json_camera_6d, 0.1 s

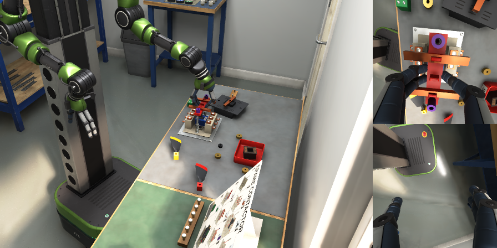R -425 10 1418, 0 83 55, 77 35 -53, 126, tips 0 -75 146, 12 74 147, -12 74 147. L 73 -87 1598, -5 80 60, 94 24 -23, 23, tips 0 20 145, 12 -20 147, -12 -20 147. Base. Camera 1732, 2 -81 -58
{"right": {"position": [-0.425, 0.010, 1.418], "rotation": [0.640, -0.428, 0.638, 0.768, 0.351, -0.535], "gripper": 0.126, "thumb": [0.000, -0.075, 0.146], "index": [0.012, 0.074, 0.147], "middle": [-0.012, 0.074, 0.147]}, "left": {"position": [0.073, -0.087, 1.598], "rotation": [0.331, -0.555, 0.763, 0.942, 0.240, -0.234], "gripper": 0.023, "thumb": [0.000, 0.020, 0.145], "index": [0.012, -0.020, 0.147], "middle": [-0.012, -0.020, 0.147]}, "base": [0.000, 0.000, 0.000]}

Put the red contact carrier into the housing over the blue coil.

{"right": {"position": [-0.425, 0.010, 1.418], "rotation": [0.640, -0.426, 0.640, 0.769, 0.351, -0.535], "gripper": 0.126, "thumb": [0.000, -0.075, 0.146], "index": [0.012, 0.074, 0.147], "middle": [-0.012, 0.074, 0.147]}, "left": {"position": [0.072, -0.074, 1.608], "rotation": [0.331, -0.556, 0.763, 0.942, 0.241, -0.233], "gripper": 0.008, "thumb": [0.000, 0.003, 0.139], "index": [0.012, -0.008, 0.142], "middle": [-0.012, -0.007, 0.142]}, "base": [0.000, 0.000, 0.000]}
